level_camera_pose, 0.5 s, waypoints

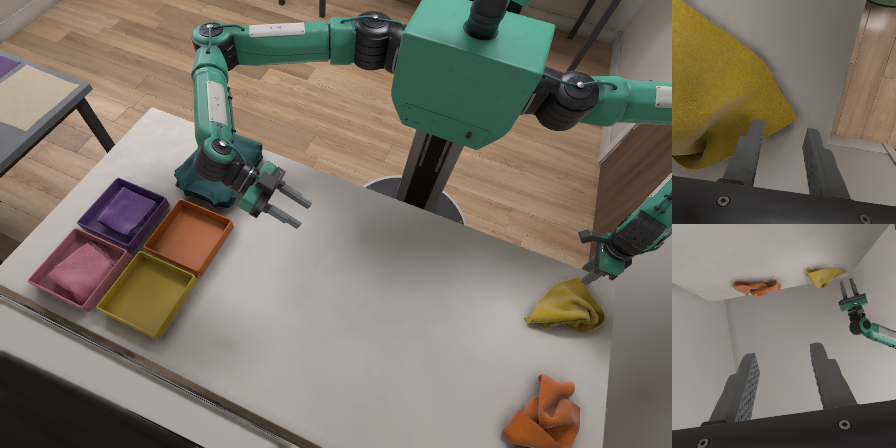R -48 745 457, 84 43 -34, 38 -1 93, 44. L 733 995 434, -5 99 -10, 43 11 90, 34. Base. Camera 1049, 3 86 50, 100 -4 0
R488686364584543466538499593044 L683749359495599490543511590034 B500500500

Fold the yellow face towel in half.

L683759359495599490545511588034
